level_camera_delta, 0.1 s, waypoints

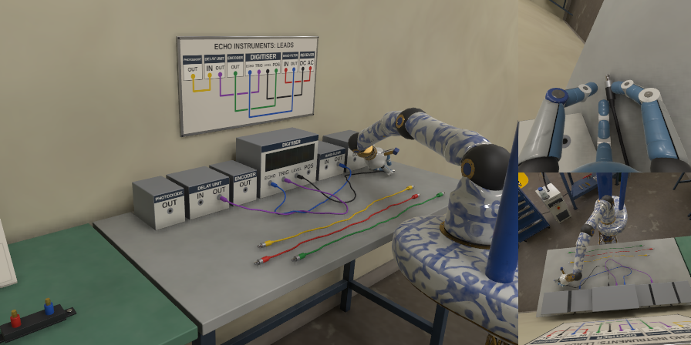R 536 555 1702, 64 56 53, -42 83 -37, 25, tips 0 -21 146, 18 9 147, -18 9 146. Base. Camera 1435, 1 33 95, 100 -2 0

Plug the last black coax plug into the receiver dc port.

R501506500500499501486t500507500i493497501m506498500 B500500500
